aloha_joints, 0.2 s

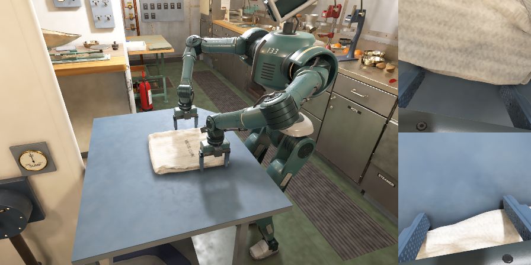R joints 90 34 -122 100 -96 58 -22, 427 -161 840, -1 0 -100, -100 -1 1, 96. L joints 87 40 -120 111 -105 61 166, 386 169 840, 1 0 -100, -100 -2 -1, 96. Torso joints 444. Base. Camera 665 919 1490, -23 -82 -52, -96 27 0
[1.525, 0.699, -2.103, 1.929, -1.834, 1.058, 2.900, 0.88, 1.568, 0.594, -2.136, 1.752, -1.682, 1.021, -0.391, 0.87, 0.444, 0.000, 0.000, 0.000]

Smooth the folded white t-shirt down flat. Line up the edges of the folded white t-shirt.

[1.519, 0.680, -2.096, 1.922, -1.834, 1.061, 2.912, 0.88, 1.559, 0.574, -2.126, 1.748, -1.687, 1.026, -0.372, 0.87, 0.445, 0.000, 0.000, 0.000]
